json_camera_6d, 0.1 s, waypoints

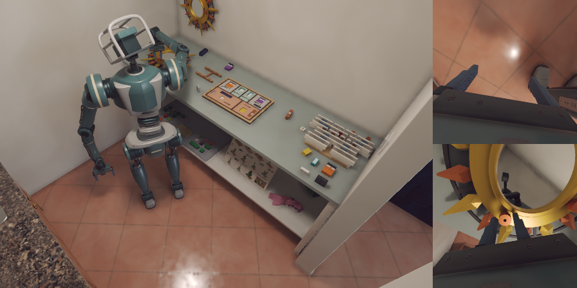R -449 -667 2051, -5 65 76, 100 -2 8, 33. L -838 247 2000, -5 67 74, 91 -27 30, 110. Base. Camera 1996, 4 -66 -75
{"right": {"position": [-0.449, -0.667, 2.051], "rotation": [-0.069, -0.757, 0.650, 0.997, -0.023, 0.080], "gripper": 0.033}, "left": {"position": [-0.838, 0.247, 2.000], "rotation": [-0.404, -0.695, 0.595, 0.914, -0.273, 0.302], "gripper": 0.110}, "base": [0.000, 0.000, 0.000]}

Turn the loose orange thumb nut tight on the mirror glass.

{"right": {"position": [-0.449, -0.667, 2.051], "rotation": [-0.380, -0.710, 0.593, 0.924, -0.259, 0.283], "gripper": 0.014}, "left": {"position": [-0.838, 0.247, 2.000], "rotation": [-0.404, -0.694, 0.595, 0.914, -0.273, 0.302], "gripper": 0.110}, "base": [0.000, 0.000, 0.000]}
